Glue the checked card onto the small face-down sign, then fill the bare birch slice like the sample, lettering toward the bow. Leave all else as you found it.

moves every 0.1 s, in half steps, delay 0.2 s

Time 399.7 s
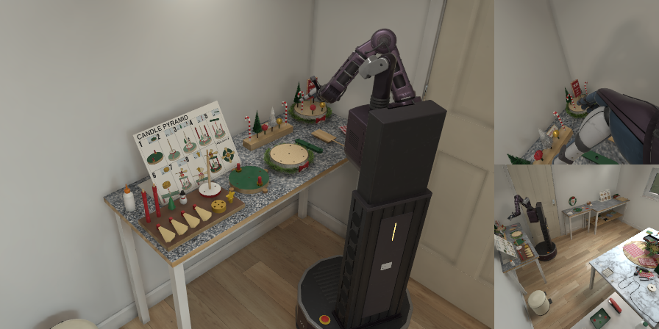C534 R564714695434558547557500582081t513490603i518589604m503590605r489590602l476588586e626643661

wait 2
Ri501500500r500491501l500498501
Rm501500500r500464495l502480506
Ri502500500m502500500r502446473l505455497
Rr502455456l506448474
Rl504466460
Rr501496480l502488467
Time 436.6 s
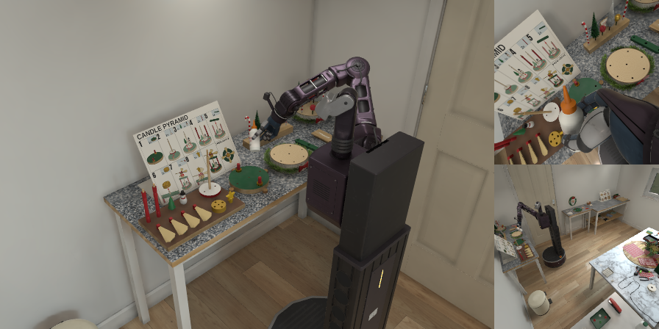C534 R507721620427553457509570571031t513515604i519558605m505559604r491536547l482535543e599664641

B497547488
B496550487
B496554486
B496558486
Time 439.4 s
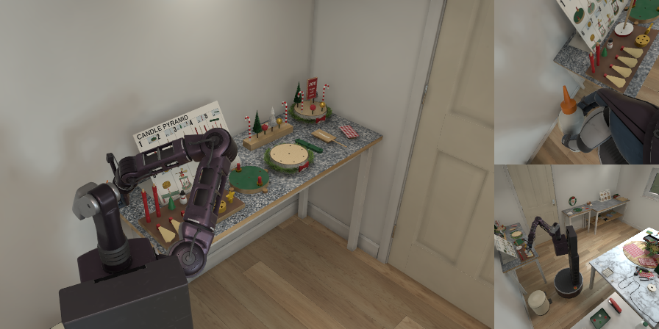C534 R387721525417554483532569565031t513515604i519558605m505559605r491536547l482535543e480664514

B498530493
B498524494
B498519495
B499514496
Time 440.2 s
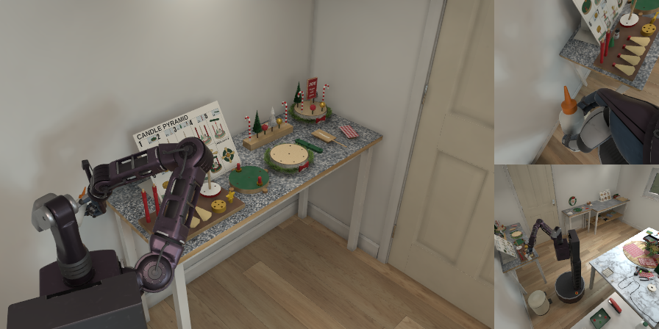C534 R374721518417554485534569564031t512516604i519558605m505559605r491536547l482535543e467664505

hold
hold
hold
R498500502
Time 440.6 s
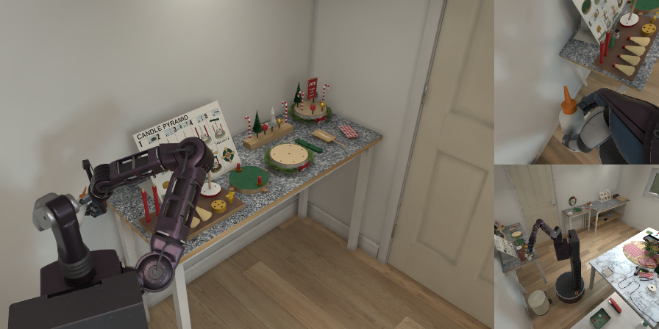C534 R374721519417553485533569564031t512516604i519558605m505559605r491536547l482535543e467664505

R496504518502504498500
R490512545508510497500
R483524576513518496500
R481538606519524493500e453528532
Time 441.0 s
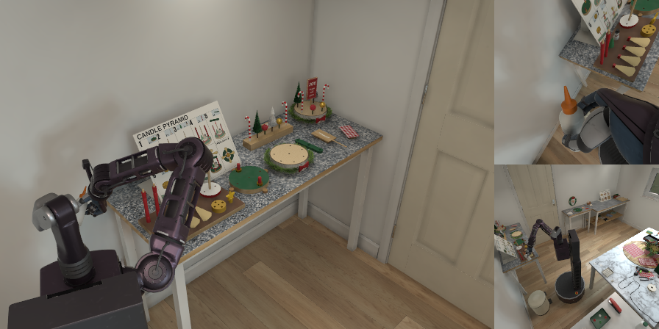C534 R374722523417554489536568564031t512516604i519558605m505559605r491536547l482535543e465665506

R482552631524532489500e440540538
R489568650526536485500e428550542
R497578655529540482500e422558540
R507584652531542478500e418572539
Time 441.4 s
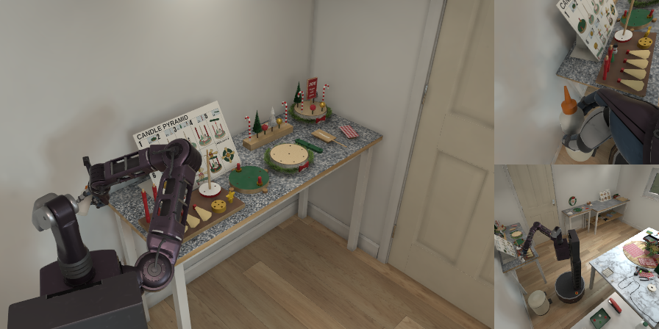C534 R371730544420559509550558565031t512516604i519558605m505560605r491536547l482535542e458669511

R517588642530542476500e417580533
R525586627528540474500e420586525
R531582609526536473500e425590518
R532572589524532473500e432588509
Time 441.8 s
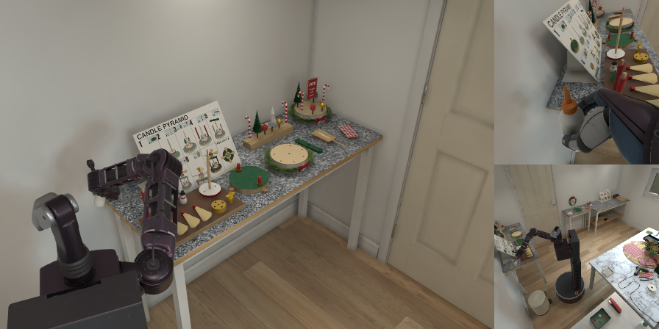C534 R374748575436566540573537557031t512516604i519558605m505560605r491536547l482535542e442682518

R533562571522530475500e437586503
R529552554517526478500e444576496
R527542538515522480500e454570494
R522532527510518483500
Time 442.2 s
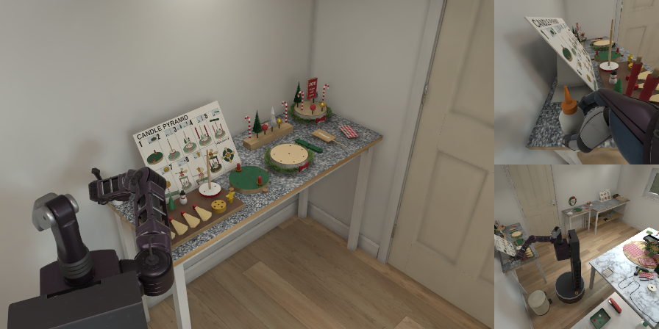C534 R381763594461568562590513542031t512516604i519558605m505560605r491536547l482535542e426703520

R520524519508514485500
R515516510505510491500
R508510503505506495500
hold
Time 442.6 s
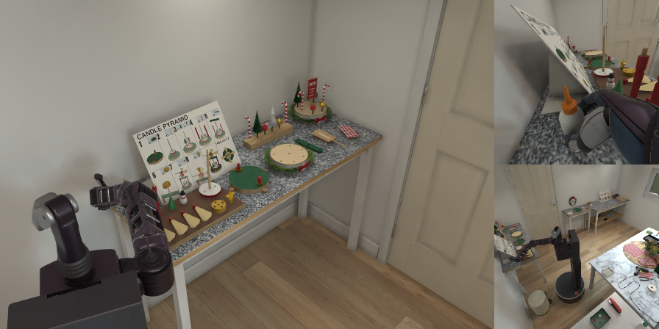C534 R386769599474568569594502533031t512516604i519558605m505560605r491536547l482535542e420712519

hold
R498498498500500498500t502520495m500489496
hold
hold
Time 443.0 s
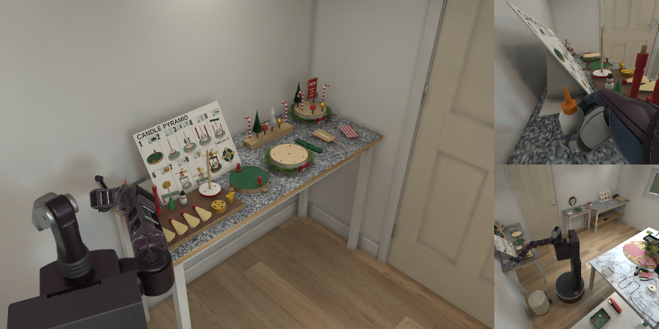C534 R387769599476567570595501532031t512516604i519558605m505560605r491536547l482535542e419714518

R501502496
R501508496e506516501
R501514496
R502518498
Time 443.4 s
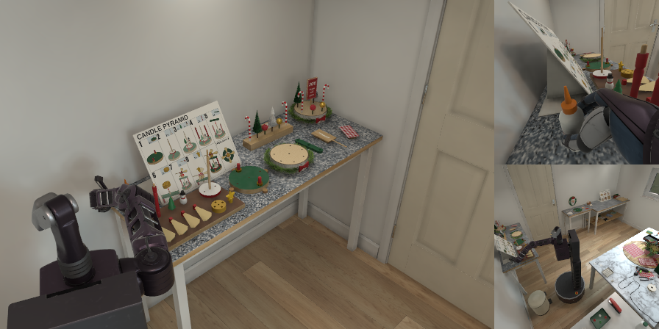C534 R386770599476567570595500532031t512516604i519558605m505559605r491536547l482535542e419715518

R500516498
R498512498
hold
hold
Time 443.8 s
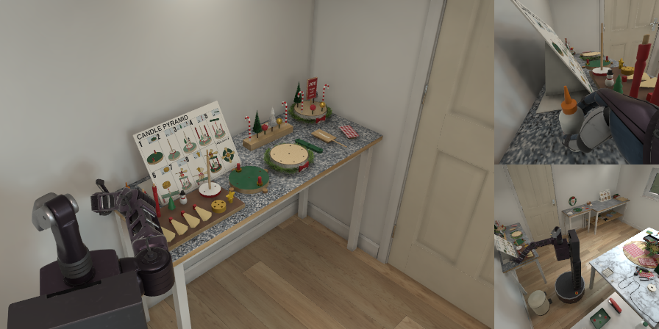C534 R387774599476567570595500532031t512516604i519558605m505559605r491536547l482535542e419718518

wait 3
R501498496
hold
hold
R500498498
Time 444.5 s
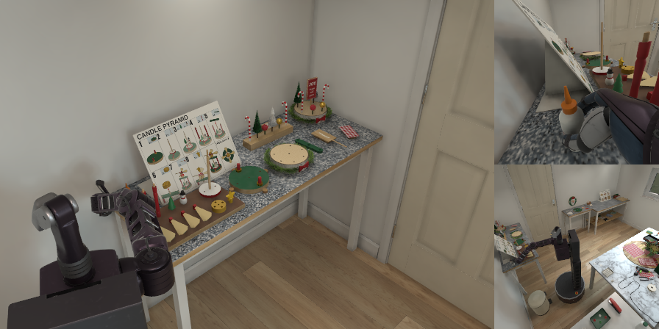C534 R387774599476567570595500532031t512516604i519558605m505559605r491536547l482535542e419718518

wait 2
R500500498
R500504498t503520495
R498508498
R498510498
R498510498e503518496
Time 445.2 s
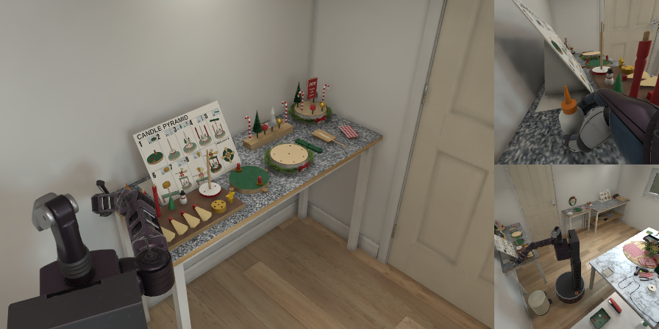C534 R387775599476567570595500532031t513516604i519558605m505559605r491536547l482535542e418719518

R498498498e500500498
hold
Rt500520495
R500498498
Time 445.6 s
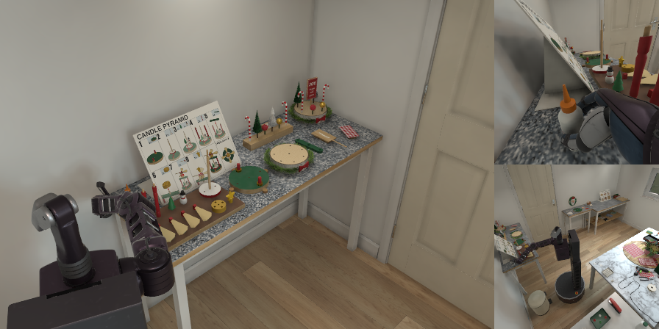C534 R387775599476567570595500532031t514515604i519558605m505559604r491536547l482535542e418720517

hold
hold
Rt499519496i500492498m499490497
Rt499509498i500496499m500495498
Rt500499500i500501500m501500500
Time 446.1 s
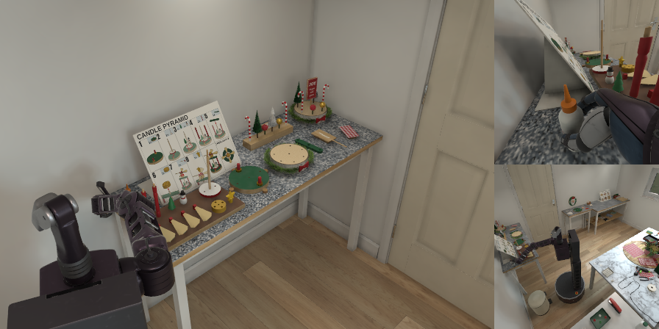C534 R387776599476567570595500532031t514515604i519558605m505559604r491536547l482535542e418720518

Rt501498500i499503500m500502500
Rt501496500i499505500m500504500
Rt500490500i500513500m500512500r500500501l500499502
Rt499489500i500513500m500513500r500497503l500499503
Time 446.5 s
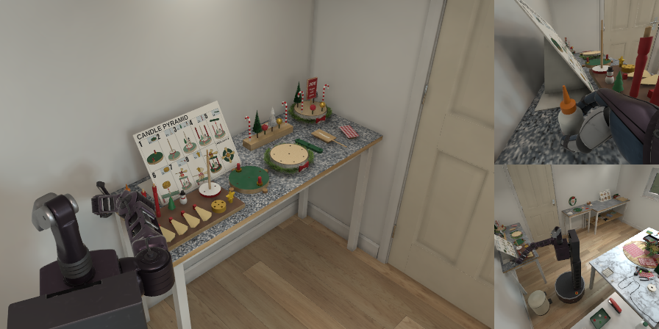C534 R387776599476567570595500532035t514513605i520560605m506560605r491536547l482535542e418720518

Rt499494500i501509500m500510500r500498505l500498505
Rt499499500r500499503l500499503
Rr500500502l500500503
Rr500500502l500500501
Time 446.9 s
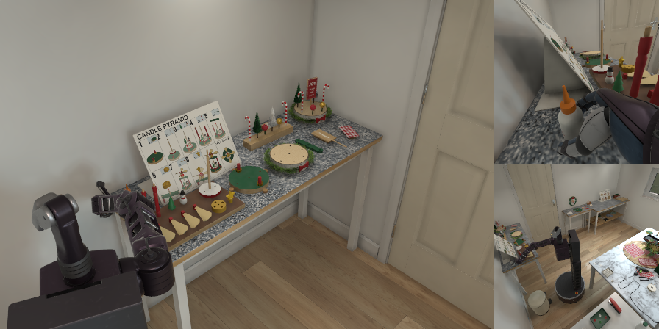C534 R387776599476567570595500532057t513503605i520573605m505573605r491534551l482534546e418720518

Rl501500501
Rr500500502l501500501
Rr500500502
Rl500500501
Rr500500502
R501498496r500500501
R503492490l500500501
R504484482
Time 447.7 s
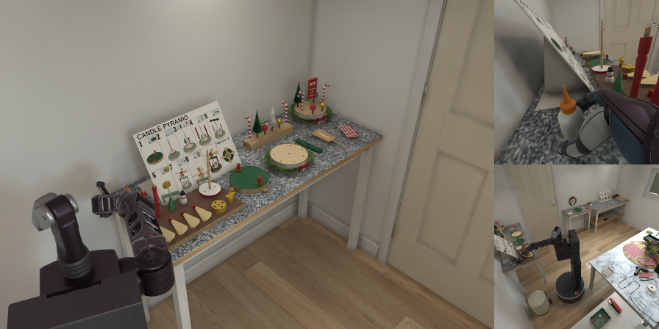C534 R387776599476567570595500532057t513504605i520573605m505574605r492534555l482533549e418720518

R508472471
R511462463l501499500e544456516
R511450461
R509438465
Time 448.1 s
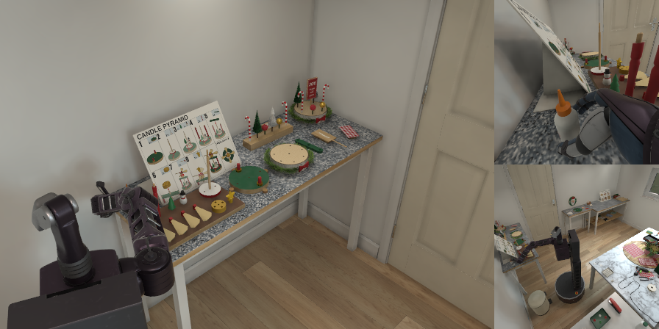C534 R388773596476567570595500532057t513504605i520573605m505574605r492534555l482533550e422715519

R507426477e524434503
R504418486e515426496
R501414494e503424490
R499412496e506432489
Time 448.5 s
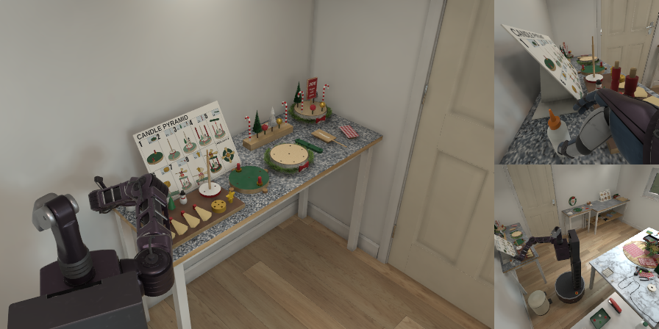C534 R390759590476567570595500532057t513504605i520573605m505574605r492534556l482533550e430700521

R498416498e502434484
R498424498e500446486
R498444498e502462488
R498462498
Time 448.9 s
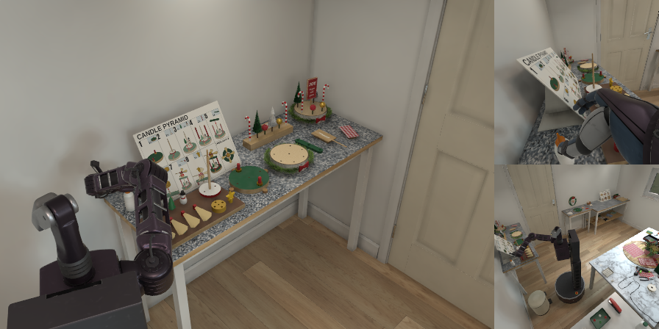C534 R390743589476567570595500532057t513504605i520573605m505574605r492534556l482533550e430687518

hold
hold
R499498496
hold
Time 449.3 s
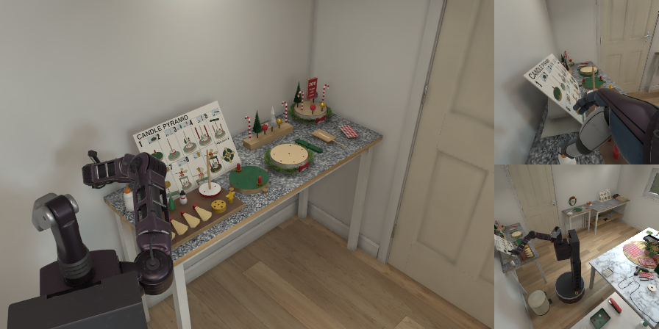C534 R390736589476567570595500532057t513504605i520573605m505574605r492534556l482533550e431684518

hold
Ri500502500m500498500
Rt500496500i498506500m499488497
Rt499491500i495511500m499472484
Rt500487499i495513499m499468468
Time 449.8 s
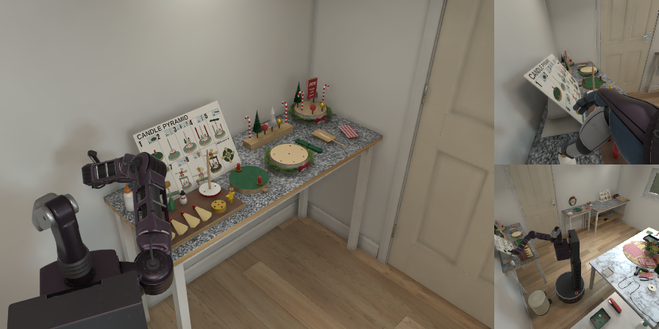C534 R390736589476567570595500532057t513504605i520574605m505573605r492534556l482533550e431684518

Rt500489498i495510498m500476466
Ri498505499m500490476
Rt500497499i498501499m501496490
Rm501498494
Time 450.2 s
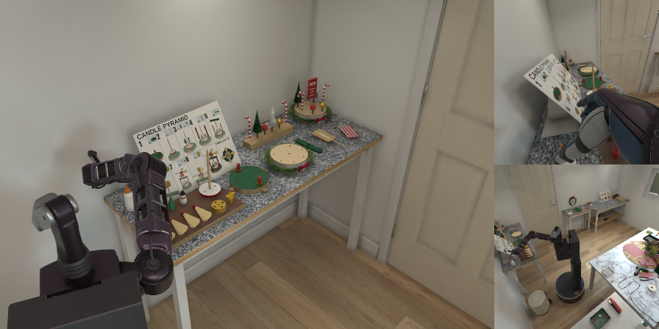C534 R390736589476567570595500532059t513493604i515588605m504540576r492534556l482533550e431684518

Rt500499500
Rm500500497
hold
hold
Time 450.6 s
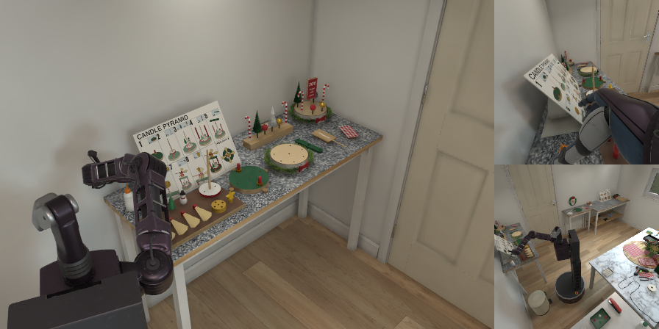C534 R390736589476567570595500532060t513490603i513588604m505536564r492534556l482533550e431684518

R500496498
R500490498e500492500
R498480498e500480500
R498468498e500468500
R498456498e500458500
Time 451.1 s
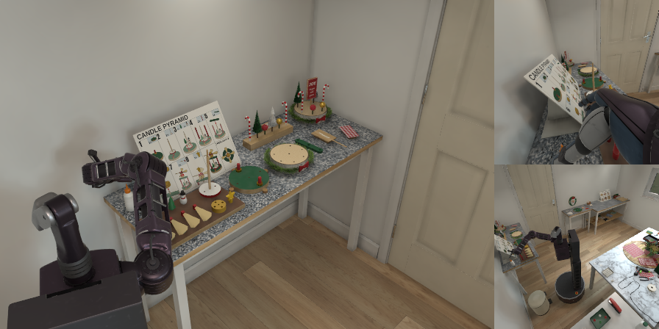C534 R390735589476567570595500532061t513489603i513589604m505537563r492534556l482533550e431684518

R498446498e500450498
R498442498e502448498
R499444496e502450498
R500448498e502454500
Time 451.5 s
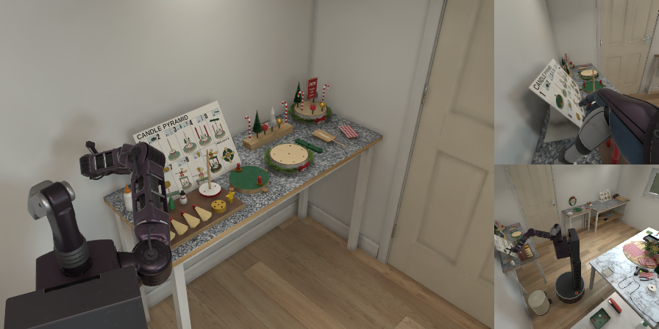C534 R390725589476567570595500532061t513489603i513589604m505537563r492534556l482533550e431673517

R500452498e500454500
R498452498e500454500
R499454496e500454500
R499456496e500456500
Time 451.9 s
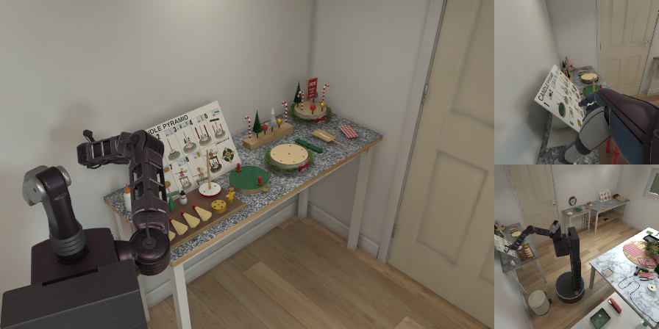C534 R390715589476567570595500532061t513489603i513589604m505537563r492534556l482533550e431664517

R498456498e500456500
R498452498e500454500
R498452498e500452500
R499452496e500452500
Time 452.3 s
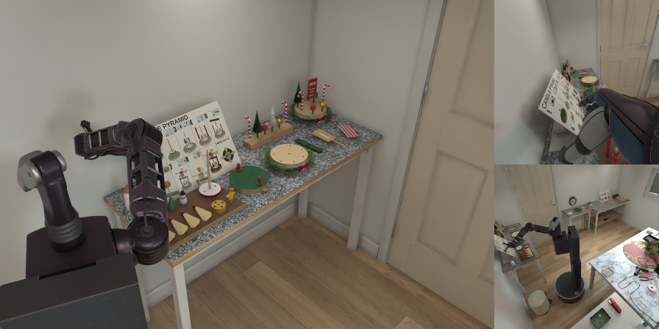C534 R390706589476567570595500532061t513489603i513589604m505537563r492534556l482533550e431655517

R498450498e500452500
R498448498e500452500
R498450498e500452500
R499452496e502452500
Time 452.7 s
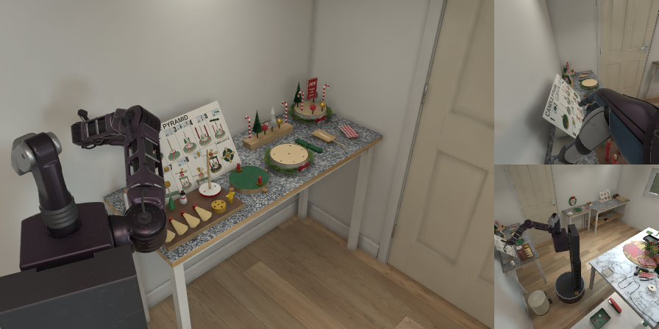C534 R390696589476567570595500532061t513489603i513589604m505537563r492534556l482533550e431645517

R499456496e500454500
R501464496e500460502
R500476498e500472502
hold
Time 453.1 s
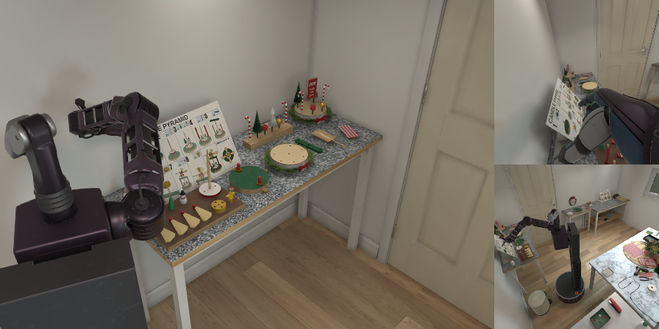C534 R390688589476567570595500532061t513489603i513589604m505537563r492534556l482533550e431638517

R498496498
hold
hold
hold
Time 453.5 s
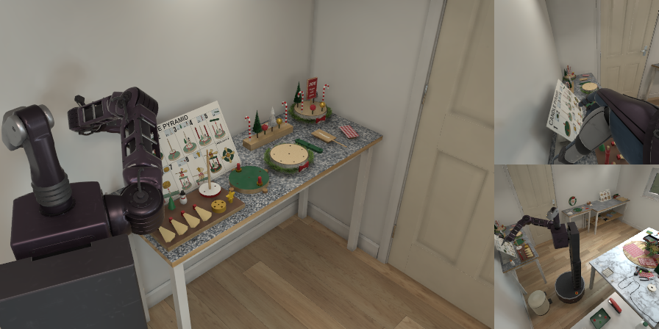C534 R390687590476567570595500532061t513489603i513589604m505537563r492534556l482533550e431634518

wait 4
B500498500
B501494501
B502490502
B503486503
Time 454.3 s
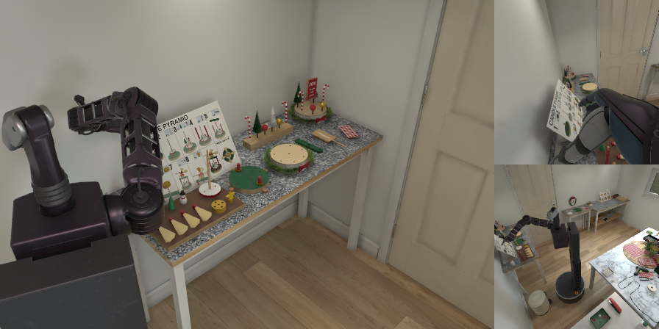C534 R391686590476567570595500532061t513489603i513589604m505537563r492534556l482533550e432634518

B504482504
B504478505
B505475505
B506471506
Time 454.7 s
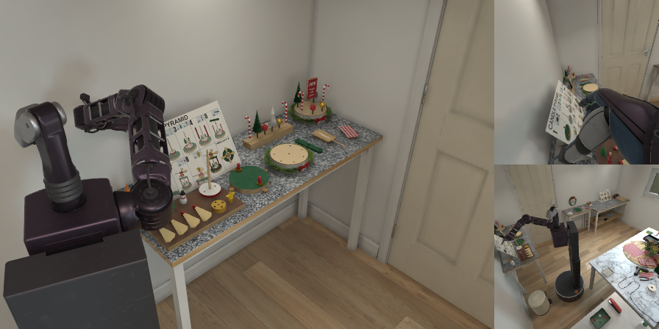C534 R395686594476567570594500533061t513489603i513589604m505537563r492534556l482533550e437634522

B507467507
B507464508
B507460508
B508457509
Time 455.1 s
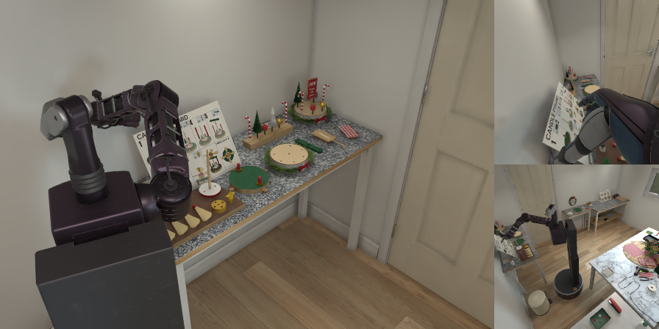C534 R403686601474567570594500535061t513489603i513589604m505537563r492534556l482533550e446634530

B509455509
B510452510
B510449511
B511447511
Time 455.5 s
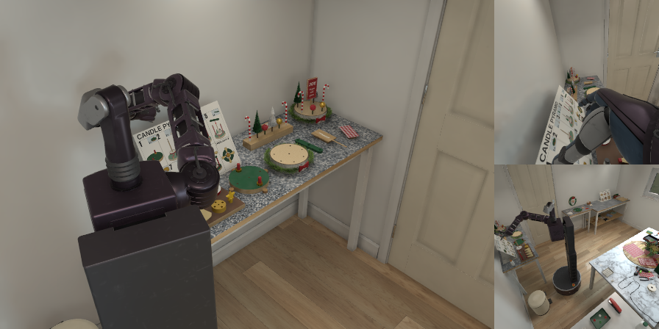C534 R415686611472567569593500538061t513489603i513589604m505537563r492534556l482533550e460634542

B511443512
B512442512
B512439513
B513439513
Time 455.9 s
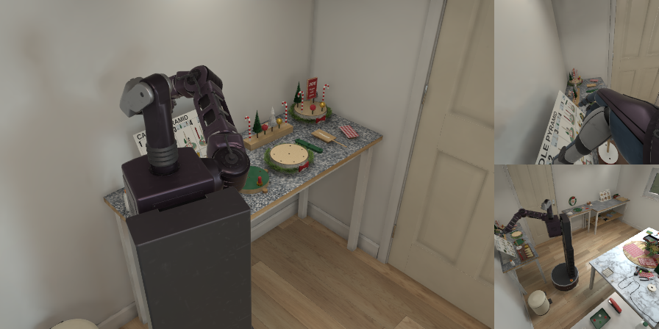C534 R427686622470567568591500540061t513489603i513589604m505537563r492534556l482533550e472634552

B513436514
B514434514
B513433513
B514432514
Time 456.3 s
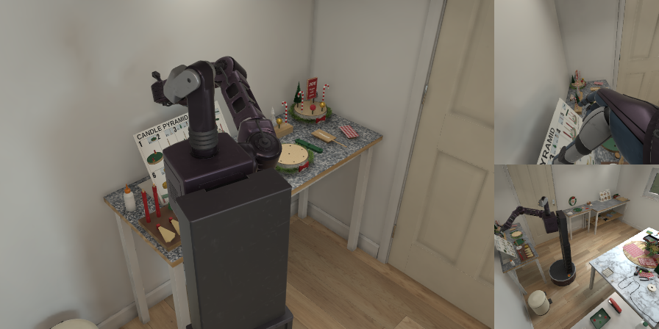C534 R443686639467567566590500544061t513489603i513589604m505537563r492534556l482533550e493634573

B513433514
B514432514
B514431514
B514432515
